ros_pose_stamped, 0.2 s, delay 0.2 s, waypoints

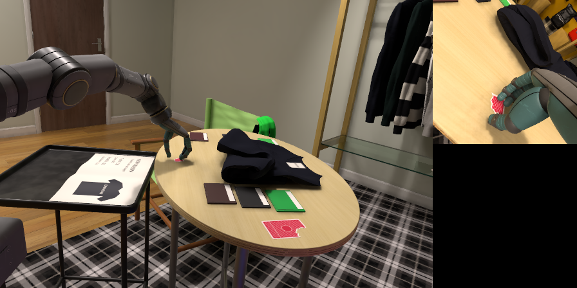R 599 -290 817, -1 7 -100, 11 -99 -7, 24, tips 13 21 104, 18 58 105, 3 58 105. Camera -277 -382 1145, 95 -3 -31, 0 -100 8
pose: {position: {x: 0.5991, y: -0.2898, z: 0.8165}, orientation: {x: -0.998, y: -0.054, z: 0.003, w: 0.035}}
gripper: {position: 0.0237}
thumb: {thumb_x: 0.0128, thumb_y: 0.0213, thumb_z: 0.1045}
index: {index_x: 0.0178, index_y: 0.0576, index_z: 0.1052}
middle: {middle_x: 0.0035, middle_y: 0.0577, middle_z: 0.1049}

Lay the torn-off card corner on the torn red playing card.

pose: {position: {x: 0.5987, y: -0.2844, z: 0.8118}, orientation: {x: -0.998, y: -0.054, z: 0.002, w: 0.033}}
gripper: {position: 0.0236}
thumb: {thumb_x: 0.0126, thumb_y: 0.0206, thumb_z: 0.1040}
index: {index_x: 0.0178, index_y: 0.0577, index_z: 0.1047}
middle: {middle_x: 0.0035, middle_y: 0.0578, middle_z: 0.1050}
